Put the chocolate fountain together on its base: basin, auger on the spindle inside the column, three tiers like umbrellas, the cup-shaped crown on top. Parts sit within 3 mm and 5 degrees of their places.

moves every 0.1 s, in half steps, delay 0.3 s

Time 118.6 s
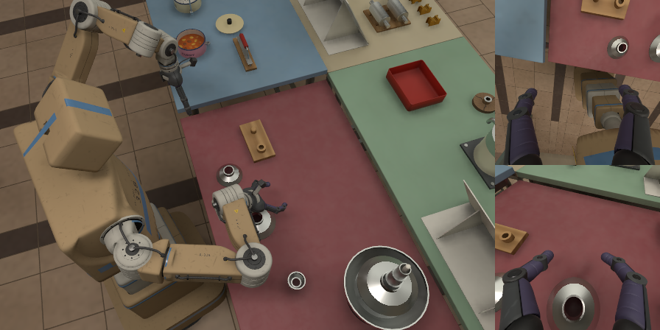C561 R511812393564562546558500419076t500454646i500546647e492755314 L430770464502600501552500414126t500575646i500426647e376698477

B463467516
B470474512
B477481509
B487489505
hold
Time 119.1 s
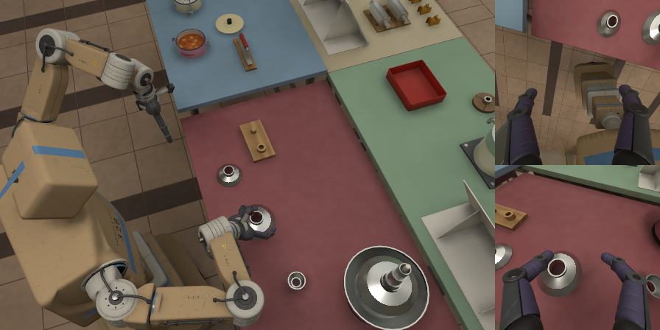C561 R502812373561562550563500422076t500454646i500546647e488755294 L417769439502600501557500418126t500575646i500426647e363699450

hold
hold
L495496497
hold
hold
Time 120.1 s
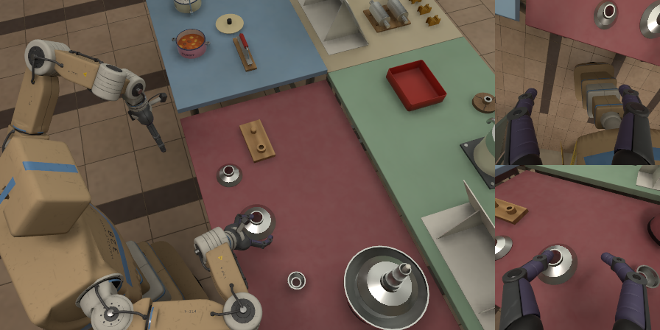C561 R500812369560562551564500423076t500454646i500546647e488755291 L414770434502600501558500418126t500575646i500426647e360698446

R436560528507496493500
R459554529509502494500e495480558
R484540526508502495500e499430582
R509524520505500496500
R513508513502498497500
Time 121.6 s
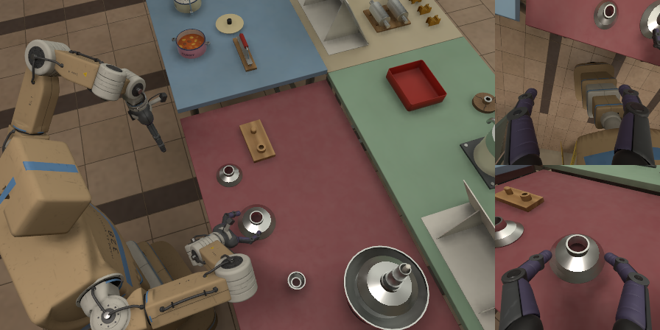C561 R491832381560554559570500428077t500454646i500548647e483749315 L414770434502600501558500418126t500575646i500426647e360698446

R510508511t500507500i500488500e502518492
R504502505t500511500i500488500e501512494
R502500501t500512500i500495500e500510496
Rt500512500i500501500e501502498
Rt500503499i500493498
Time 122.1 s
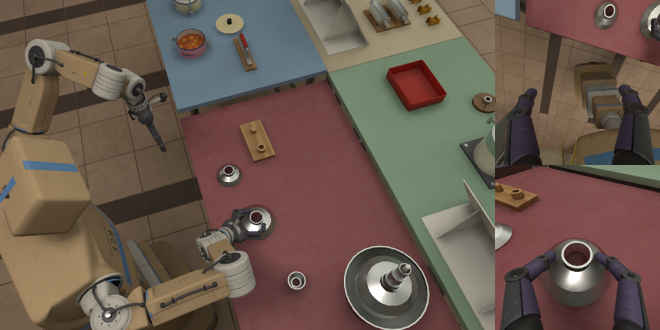C561 R496837386560554559570500428055t500460646i500532647e483753315 L414770434502600501558500418126t500575646i500426647e360698446

R498496499t500509497i500477493
R498492499t500517494i500463485
R498486499t500522493i500464485e505506484
R498476499t500526492e507506476
R498472499e510504473
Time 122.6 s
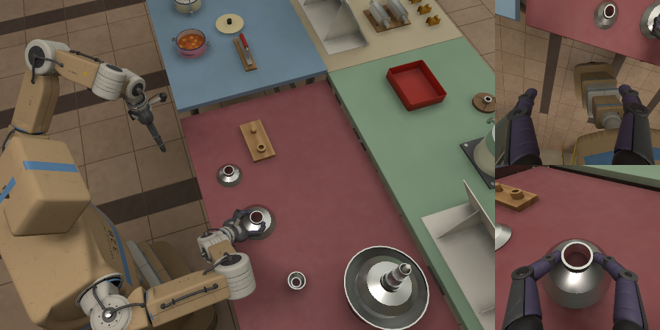C561 R496837387560554559570500429043t500467646i500526646e483754314 L414770434502600501558500418126t500575646i500426647e360698446

R498470499e506496483
R498476499
hold
hold
R498496499
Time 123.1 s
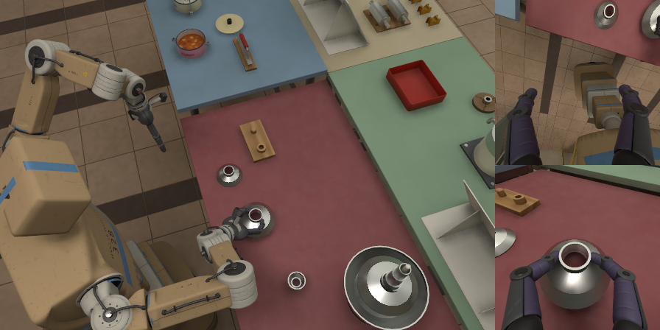C561 R496832387560554559570500429041t500467646i500525645e485754309 L414770434502600501558500418126t500575646i500426647e360698446

hold
R501494498
R510488495500502500500
R523478489
R548460480500504500500
R568444474e513472437
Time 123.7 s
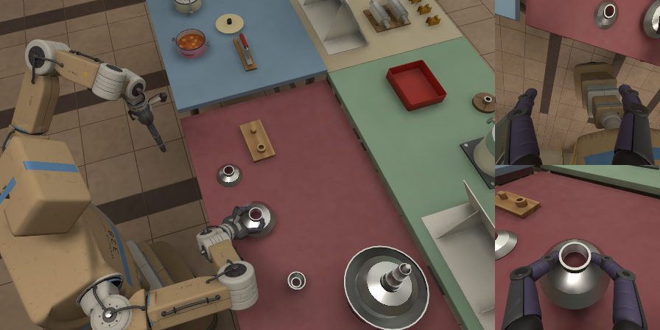C561 R497830386561554559570500428041t500467646i500525645e485753308 L414770434502600501558500418126t500575646i500426647e360698446

R577436470500504500500e511474429
R581432468500506500500
R584428467502506501500
R581428468502506501500
R577426467500506500500
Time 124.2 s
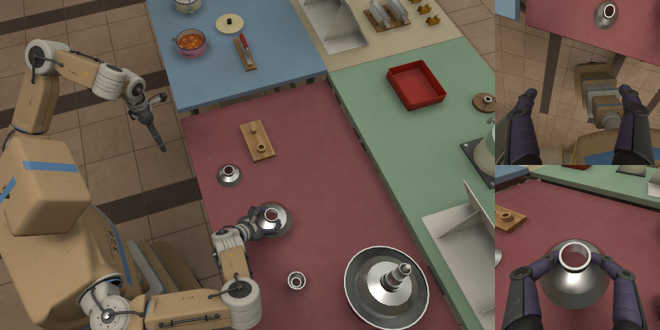C561 R515817380562554556567500426041t500467646i500525645e488745294 L414769434502600501558500418126t500575646i500426647e360698446

R575422466498508499500
R570422466500508500500
R568418466500510500500
R566414465500510500500
R561412465500510500500
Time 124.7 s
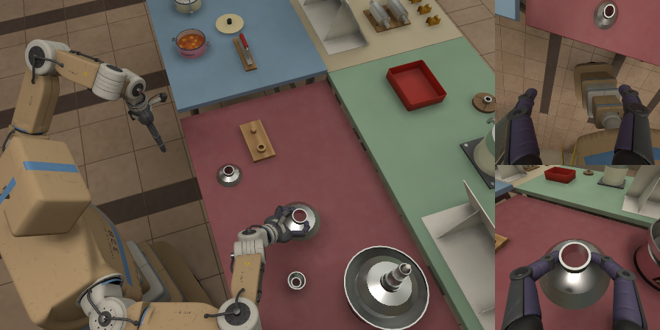C561 R535799371565554553563501422041t500467646i500525645e487736282 L414770434502600501558500418126t500575646i500426647e360698446

R557410465500510500500
R554408465498510499500
R553406464498512499500e488460504
R551408463500512500500e489462510
R552408462501514498500e491466515
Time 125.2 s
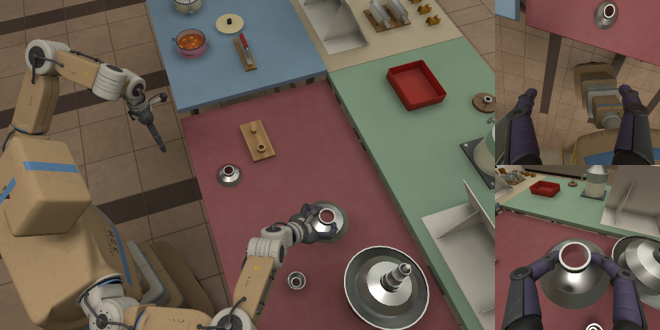C561 R552777362569554547556501417041t500467646i500525645e484728277 L414769434502600501558500418126t500575646i500426647e360698446

R554410458501514498500e490468520
R554416454500514500500
R555422449500514500500
R558430440498518499500i500467487
R561442432498520499500
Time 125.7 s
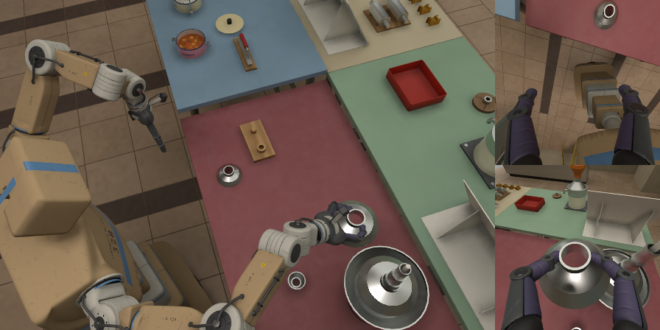C561 R567755351574555539546501411041t500467646i500525645e481719279 L414770434502600501558500418126t500575646i500426647e360698446

R562456426501520498500
R564472419501520498500
R559492419499522497500
R551508428498522499500
R533524450498516499500
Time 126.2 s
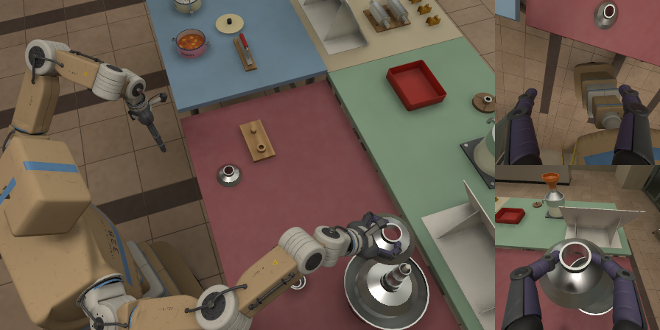C561 R582743335578555529533502406041t500467646i500525646e480715286 L414769434502600501558500418126t500575646i500426647e360698446

R516538474499510497500
R503556488
R496564495
R493566500
R493562500
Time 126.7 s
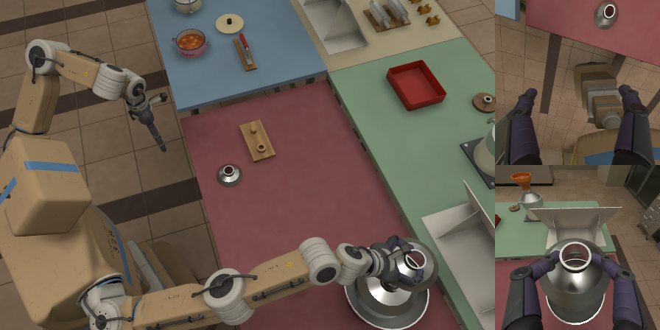C561 R593751321582555517520501402041t500467646i500525646e483722292 L414770434502600501558500418126t500575646i500426647e360698446

R493552500
R494538501
R494520501
hold
R494496499
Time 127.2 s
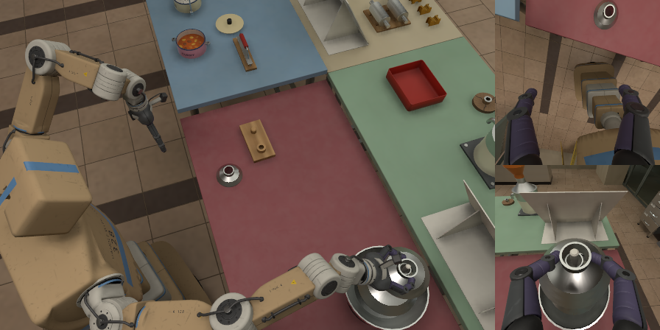C561 R593766321582554517520501402041t500467646i500525646e485728284 L414769434502600501558500419126t500575646i500426647e360698446

hold
R494496499
R493506500
R493516500499500502500
R493530500
R493540500
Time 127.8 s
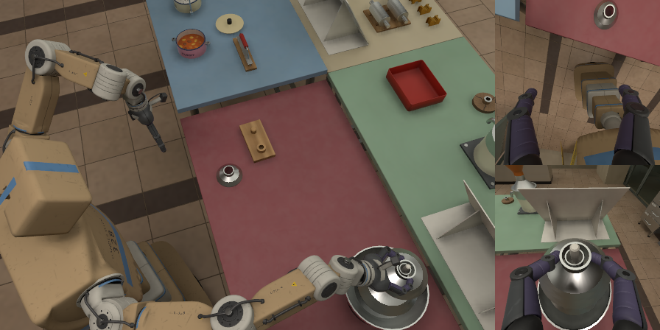C561 R593767321582554517520501402041t500467646i500525646e485729283 L414769434502600501558500418126t500575646i500426647e360698446

R493548500
R496548500
R496542500
R496536500
R493526500
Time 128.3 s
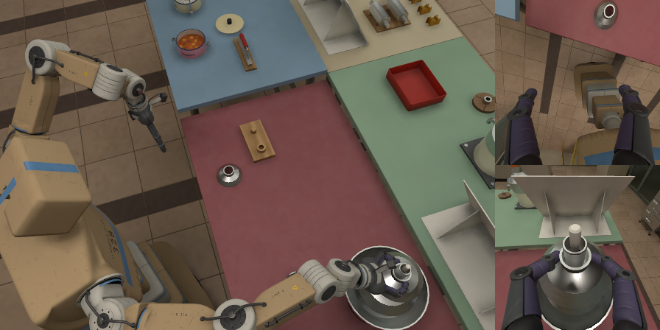C561 R592778321581555517520501402041t500467646i500525646e486734281 L414769434502600501558500418126t500575646i500426647e360698446

R496514500
R496504500
hold
hold
Rt500519495i500474491
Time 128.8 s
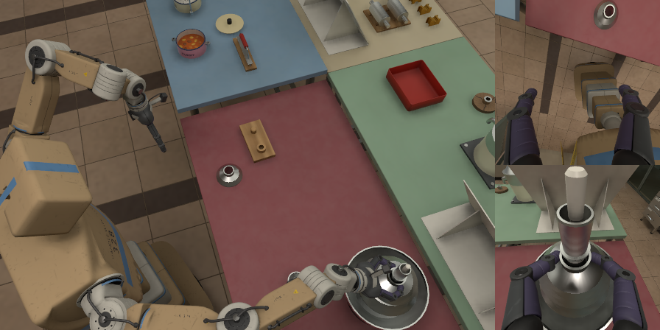C561 R593786321582555517520501402041t500467646i500525646e487737281 L414769434502600501558500418126t500575646i500426647e360698446

R496498500500496500500t500507499i500491498
Rt500499500i500501500
R494496499t500497500i500503500
R482490498t500495500i500505500
R463480499500498500500t500483500i500521500
R434472508500490500500t500476500i500530500
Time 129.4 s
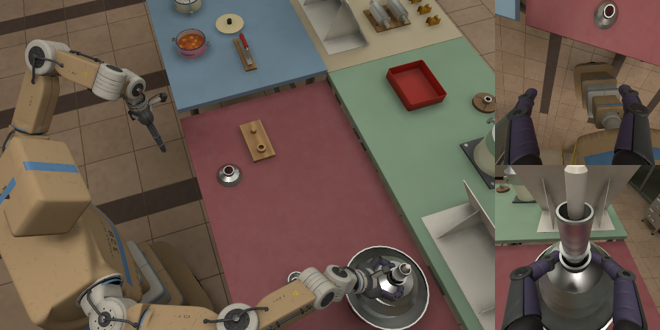C561 R592786321581555519522501402045t500466646i500527646e487737280 L414769434502600501558500418126t500575646i500426647e360698446

R410474520500482500500t500484500i500524500
R399488539500480500500i500512500
R399500553499478502500
R405514566499478502500
R409522571499478502500
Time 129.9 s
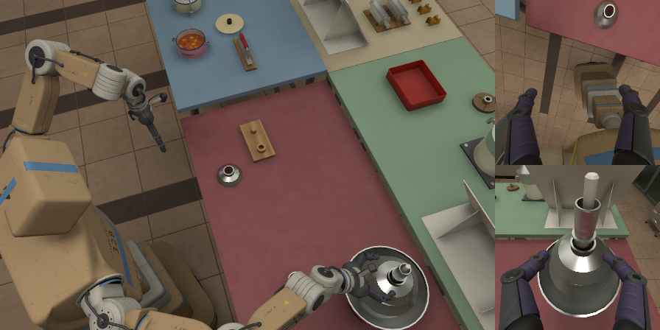C561 R578782323580555525529501404094t500444646i500554647e483734265 L414769434502600501558500418126t500575646i500426647e360698446

R413526573499480502500
R414526571499480502500e507500519
R413528573499480502500e507498523
R413530573499480502500e508500529
R415530570502480501500e512506533
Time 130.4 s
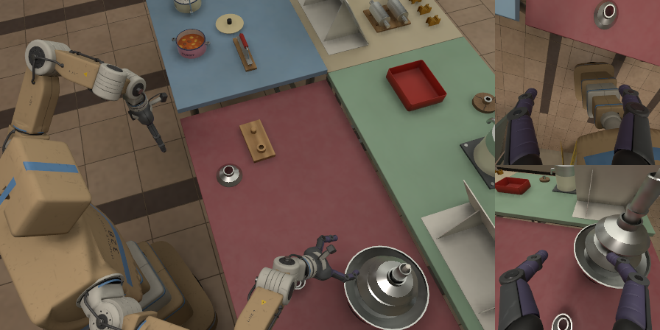C561 R555787341574556538546500411094t500444646i500555647e483734264 L414770434502600501558500419126t500575646i500426647e360698446

R415530570502480501500e514506542
R415530570500482500500
R414532571501482498500
R414532571501480498500
R415532570501480498500
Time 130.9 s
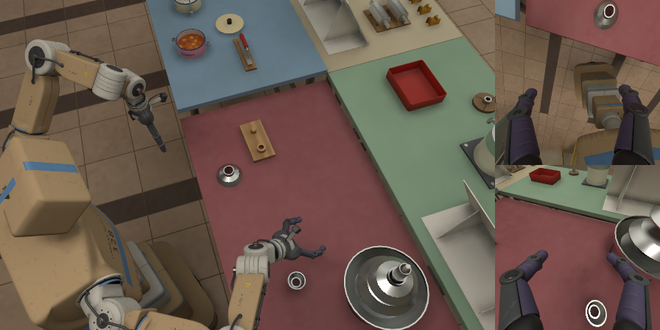C561 R533796360566556550561500420094t500444646i500555647e485735273 L414769434502600501558500418126t500575646i500426647e360698446

R416532568501482498500
R413534569503482499500
R414536567503482499500e502524569
R416536568504482498500e500526573
R416536568504482498500
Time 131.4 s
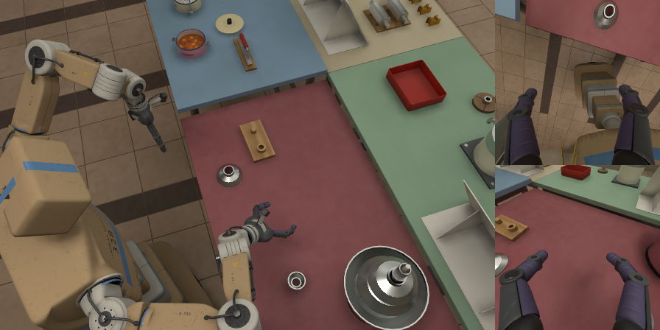C561 R511805378558555561573500431094t500444646i500555647e488740288 L414769434502600501558500418126t500575646i500426647e360698446

R414536567504482498500
R414538567504482498500
R417538566504482498500
R419538567504482498500
R422538569504482498500
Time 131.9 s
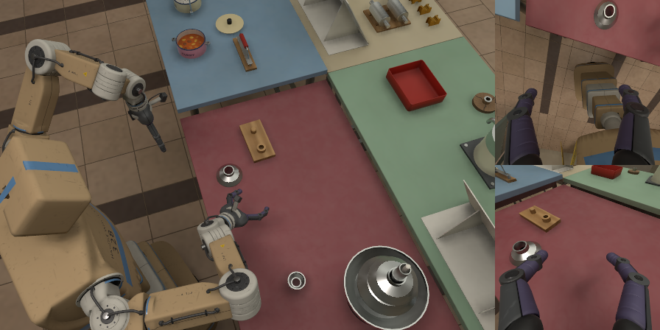C561 R489816396548552570582500443094t500444646i500555647e486749307 L414770434502600501558500418126t500575646i500426647e360698446

R428542571504482498500
R438540570504482498500
R460532557503484499500
R481520538503490499500
R497508517503494499500
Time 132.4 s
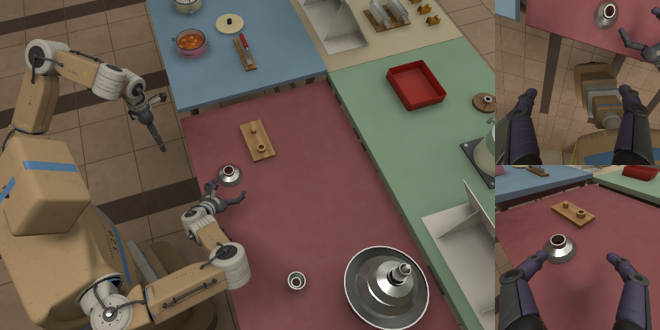C561 R470827415538549578590499457094t500444646i500555647e477758327 L414770434502600501558500418126t500575646i500426647e360698446

R500502504
hold
hold
hold
hold
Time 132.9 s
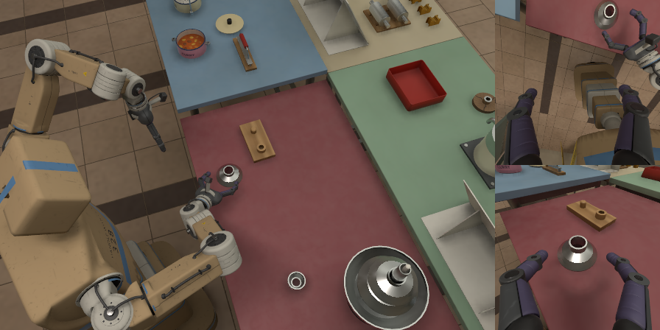C561 R466831423533548581593500463094t500444646i500555647e474760331 L414770434502600501558500418126t500575646i500426647e360698446

R500498496
R503500495
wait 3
R505506515t500509500i500493499
R512514531499500502500t500513500i500490499
R515520540i500489500
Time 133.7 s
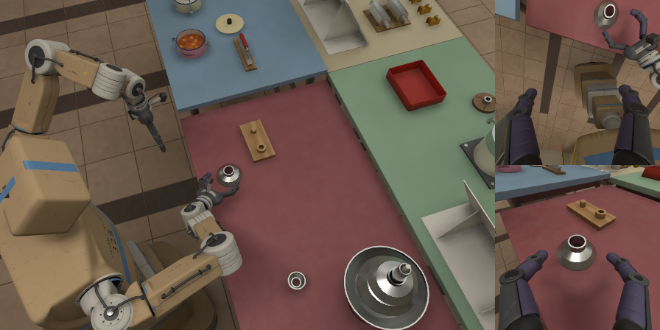C561 R466832422533548581593500463094t500444646i500555647e474760330 L414770434502600501558500418126t500575646i500426647e360698446

R515518537i500488500
R511516535t500503500i500487500
R509512527t500503500i500488500
R505508515t500505500i500488500
R501502506t500511500i500488500
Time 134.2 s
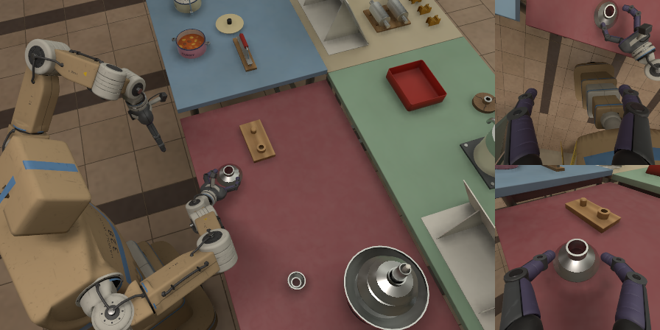C561 R470836431533549581593500463069t500457646i500542647e469765335 L414770434502600501558500418126t500575646i500426647e360698446

Rt500512500i500488500
Rt500512500i500495500
Rt500512500i500495500
Rt500504499i500493498
Rt500510496i500478492
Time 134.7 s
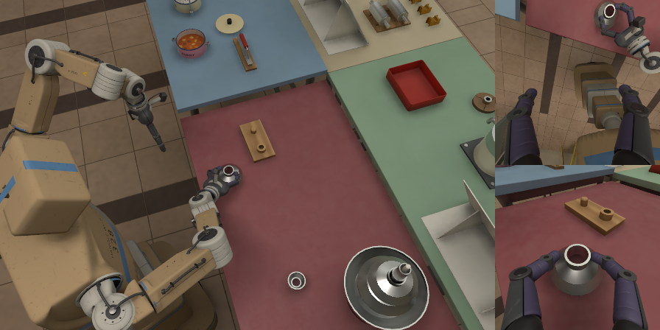C561 R471838434532549581593500463040t500469646i500525647e467766336 L414770434502600501558500418126t500575646i500426647e360698446

R501496498t500518492i500465484
R499492497t500522491i500465483
R498484499t500524491i500466484
R499476497i500467485
R499470497
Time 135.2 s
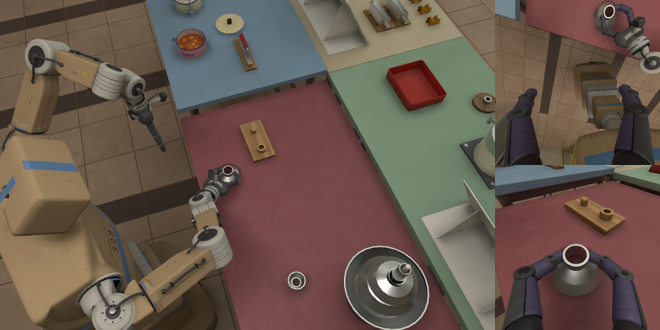C561 R471838434532549581593500463034t500471646i500522646e467766336 L414770434502600501558500418126t500575646i500426647e360698446

R499472497
R498478499
hold
hold
R499496497
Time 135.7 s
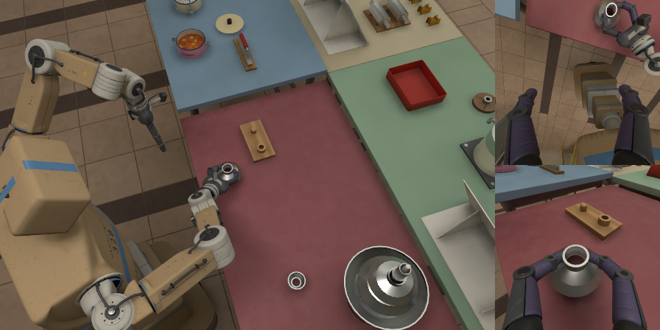C561 R471833434533549581593500463034t500472645i500522646e469762336 L414770434502600501558500418126t500575646i500426647e360698446

hold
R502494497
R511488490500502500500
R523478481500504500500
R542462467500506500500
R561446455500510500500
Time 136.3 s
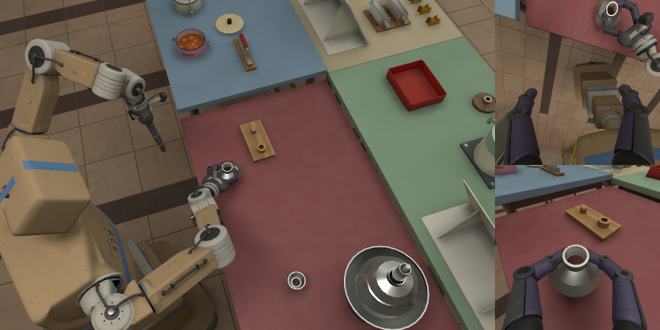C561 R471832434533549581593500463034t500472645i500522646e470761335 L414770434502600501558500418126t500575646i500426647e360698446

R572438448500512500500
R575436447500512500500
R576434446500512500500
R573436446500512500500
R574434445500512500500
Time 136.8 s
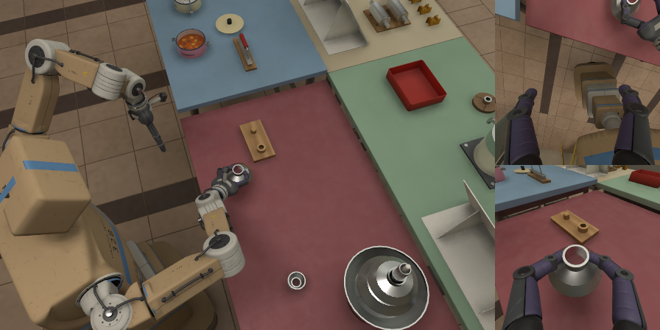C561 R485820424539549578590500455034t500472645i500522646e479751324 L414770434502600501558500418126t500575646i500426647e360698446

R571434445500512500500
R571432445500514500500
R570434444498514499500
R571432443498514499500
R568430443500514500500
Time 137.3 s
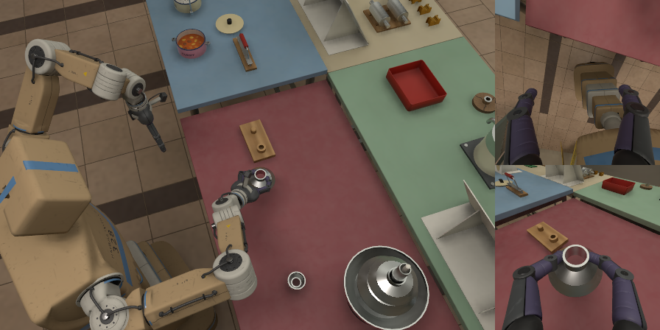C561 R505804410547549574584500446034t500472645i500522646e485739308 L414770434502600501558500418126t500575646i500426647e360698446

R565430444500514500500
R565430444500514500500
R566428442500514500500
R562430442498514499500
R563426440498514499500
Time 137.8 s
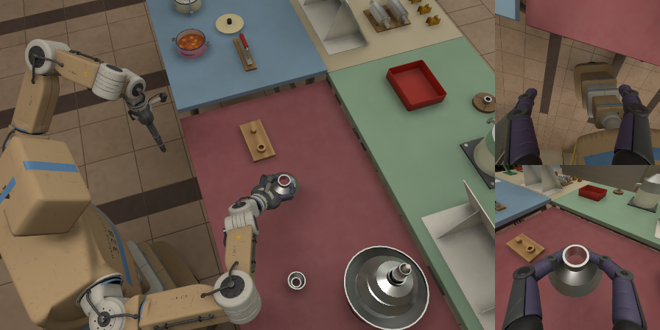C561 R524787395556549567577500436034t500472645i500522646e486730293 L414770434502600501558500418126t500575646i500426647e360698446

R562428442500514500500
R561432439500514500500
R563434436500516500500
R564438434500516500500e490478482
R564442431498516499500e490478486
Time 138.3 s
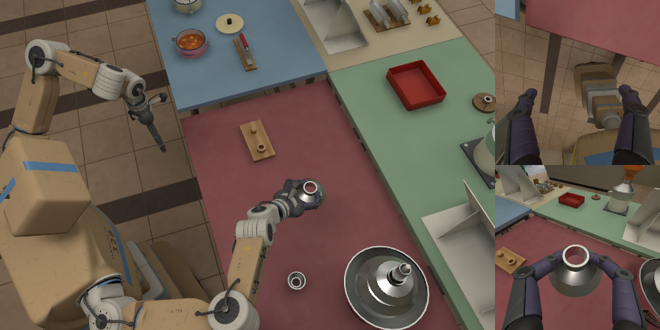C561 R541769380563549560569500428034t500472645i500522646e484724283 L414770434502600501558500418126t500575646i500426647e360698446

R565448429498516499500
R564452427500516500500
R565458425500516500500
R566460423500518500500
R566466419498518499500
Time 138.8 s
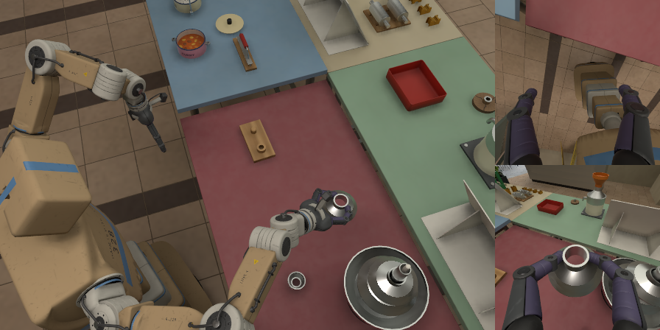C561 R559755362571549551558500419034t500472645i500522646e481720277 L414769434502600501558500419126t500575646i500426647e360698446

R565470418498518499500
R565476418501516498500
R565480418501516498500
R565488418498518499500
R558494428498518499500
